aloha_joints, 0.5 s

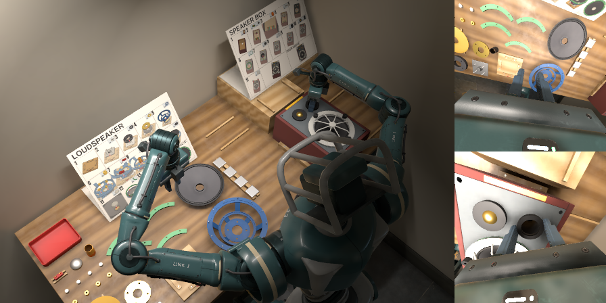R joints 93 54 -90 72 -90 92 -25, 541 -399 153, 2 -1 -100, 67 -74 2, 53. L joints 115 57 -87 105 110 -109 -114, 407 272 311, 1 0 -100, 25 -97 0, 26. Torso joints 380. Base. Camera -270 497 1430, 50 -31 -81, -53 -85 0
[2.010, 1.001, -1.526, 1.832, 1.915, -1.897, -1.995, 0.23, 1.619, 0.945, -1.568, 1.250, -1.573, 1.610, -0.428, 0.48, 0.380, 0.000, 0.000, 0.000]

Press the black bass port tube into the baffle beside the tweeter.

[2.009, 1.003, -1.526, 1.835, 1.914, -1.895, -1.995, 0.23, 1.649, 0.940, -1.597, 1.243, -1.551, 1.615, -0.429, 0.39, 0.382, 0.000, 0.000, 0.000]
